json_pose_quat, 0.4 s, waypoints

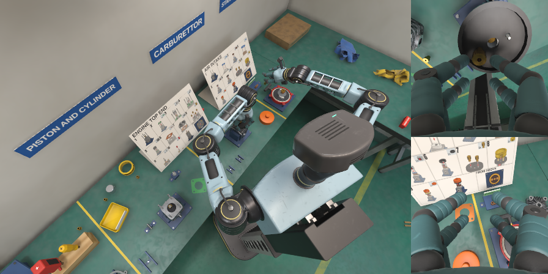R 602 -379 252, 74 7 -67, 9 -100 0, 32, tips 19 -24 131, 19 24 131, -19 24 131, -19 -24 131. L 433 -96 190, -12 3 -99, -23 -97 0, 26, tips 19 21 131, 19 -21 131, -19 -23 131, -19 23 131. Base. Camera 56 337 1144, 38 -22 -90, -49 -87 0
{"right": {"position": [0.602, -0.379, 0.252], "rotation": [0.020, -0.912, -0.040, -0.407], "gripper": 0.032, "thumb": [0.019, -0.024, 0.131], "index": [0.019, 0.024, 0.131], "middle": [-0.019, 0.024, 0.131], "ring": [-0.019, -0.024, 0.131]}, "left": {"position": [0.433, -0.096, 0.190], "rotation": [0.007, -0.991, 0.114, 0.063], "gripper": 0.026, "thumb": [0.019, 0.021, 0.131], "index": [0.019, -0.021, 0.131], "middle": [-0.019, -0.023, 0.131], "ring": [-0.019, 0.023, 0.131]}, "base": [0.000, 0.000, 0.000]}

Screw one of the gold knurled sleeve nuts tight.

{"right": {"thumb": [0.019, -0.025, 0.131]}, "left": {"position": [0.435, -0.100, 0.192], "rotation": [0.004, -0.996, 0.063, 0.060], "middle": [-0.019, -0.021, 0.131], "ring": [-0.019, 0.021, 0.131]}}
